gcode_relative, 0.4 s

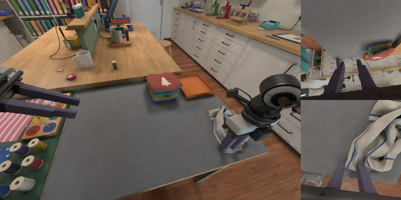R 318 -290 837, -8 -1 -100, 25 -97 -1, 32. L 348 210 1027, 20 -79 -57, 97 25 0, 35. Base. Head 0 46. Camera 151 0 1258, 70 0 -72, 0 -100 0

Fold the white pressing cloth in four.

T1 G91 G1 X0.0 Y0.1 Z-2.1
